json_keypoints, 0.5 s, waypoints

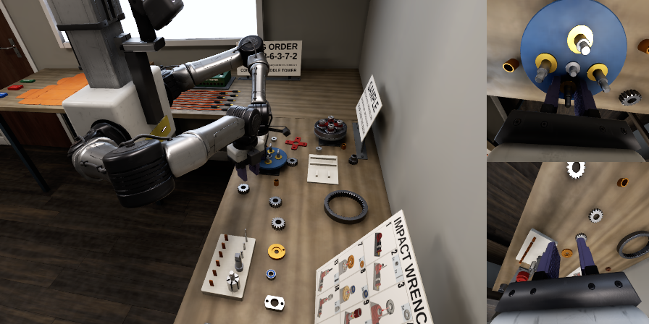R 447 -129 179, 1 0 -100, 68 73 1, 32. L 432 131 55, 0 0 -100, 1 -100 0, 26. Base. Camera 623 -770 727, -22 76 -61, 97 22 -8
{"right": {"points": [446.0, -129.3, 298.7, 429.0, -148.1, 178.5, 464.2, -109.9, 178.8]}, "left": {"points": [431.7, 130.7, 174.8, 432.1, 108.0, 54.7, 431.8, 154.4, 54.9]}, "base": [0.0, 0.0, 0.000]}

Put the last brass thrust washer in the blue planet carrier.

{"right": {"points": [445.2, -128.6, 298.7, 428.2, -147.4, 178.6, 463.5, -109.2, 178.9]}, "left": {"points": [432.1, 130.0, 174.6, 432.5, 100.3, 54.3, 432.2, 161.6, 54.8]}, "base": [0.2, 0.0, 0.000]}
